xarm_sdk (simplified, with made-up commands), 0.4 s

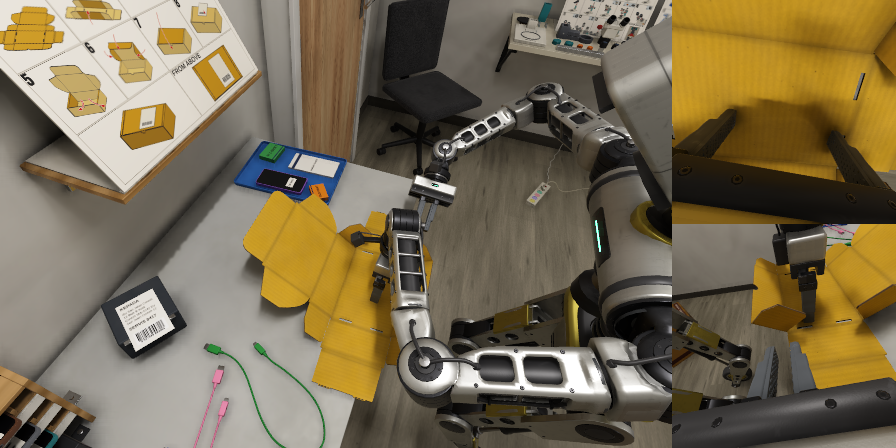R 388 -145 63, 0 86 -50, 100 5 9, 16. L 439 19 15, 5 0 -100, -6 -100 0, 110. Base. Camera 410 525 770, 20 -63 -75, -94 -35 5
right.set_servo_cartesian([388.4, -144.7, 62.9, 170.3, -59.4, 101.3])
right.set_gripper_position(124)
left.set_servo_cartesian([439.0, 18.9, 15.4, -180.0, -2.9, -3.4])
left.set_gripper_position(850)
base.move(0.0, 0.0, 0.0)

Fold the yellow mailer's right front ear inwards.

right.set_servo_cartesian([369.1, -133.1, 90.4, 156.4, -38.0, 131.0])
left.set_servo_cartesian([433.2, 14.7, 18.9, -180.0, -2.3, -5.9])
base.move(-0.1, -0.1, 0.0)
